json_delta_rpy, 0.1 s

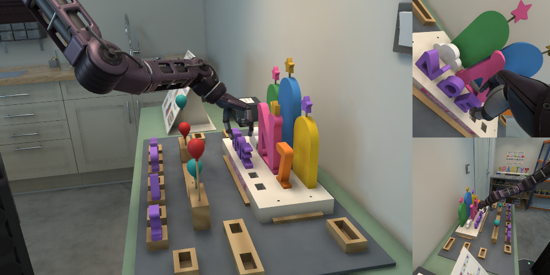R 493 -368 132, -6 -26 -96, 90 -44 6, 22, tips 13 15 104, 13 63 105, 5 36 62, -8 34 54, -18 32 49. Base. Camera -62 -1059 463, 51 79 -36, 83 -56 -6

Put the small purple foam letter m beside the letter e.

{"arm": {"position": {"x": -17.4, "y": 12.0, "z": 1.9}, "rotation": {"roll": 0.6, "pitch": -0.2, "yaw": 0.0}}}
